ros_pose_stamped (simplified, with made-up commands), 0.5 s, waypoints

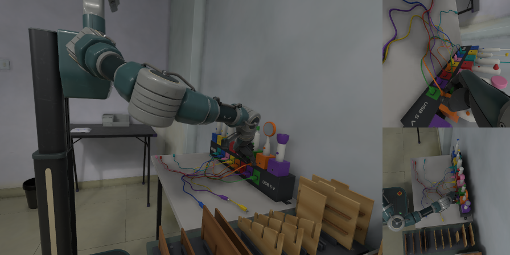R 622 -271 115, 61 -16 -77, -1 98 -21, 0, tips 15 38 124, 16 60 126, 7 45 66, -10 42 59, -22 41 54. Base. Camera 153 -820 355, 35 92 -17, 94 -34 6
pose: {position: {x: 0.6221, y: -0.2714, z: 0.1150}, orientation: {x: -0.038, y: 0.941, z: -0.097, w: 0.321}}
gripper: {position: 0.0000}
thumb: {thumb_x: 0.0153, thumb_y: 0.0380, thumb_z: 0.1242}
index: {index_x: 0.0157, index_y: 0.0601, index_z: 0.1259}
middle: {middle_x: 0.0066, middle_y: 0.0446, middle_z: 0.0664}
ring: {ring_x: -0.0102, ring_y: 0.0417, ring_z: 0.0592}
little: {little_x: -0.0220, little_y: 0.0409, little_z: 0.0537}
base: {forward: 0.0000, left: 0.0000, turn_left: 0.000}

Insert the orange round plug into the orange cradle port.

pose: {position: {x: 0.6381, y: -0.2731, z: 0.1172}, orientation: {x: -0.044, y: 0.941, z: -0.095, w: 0.322}}
thumb: {thumb_x: 0.0163, thumb_y: 0.0469, thumb_z: 0.1211}
index: {index_x: 0.0167, index_y: 0.0501, index_z: 0.1227}
middle: {middle_x: 0.0066, middle_y: 0.0446, middle_z: 0.0632}
ring: {ring_x: -0.0102, ring_y: 0.0434, ring_z: 0.0563}
little: {little_x: -0.0218, little_y: 0.0419, little_z: 0.0515}
base: {forward: -0.0001, left: 0.0000, turn_left: 0.000}
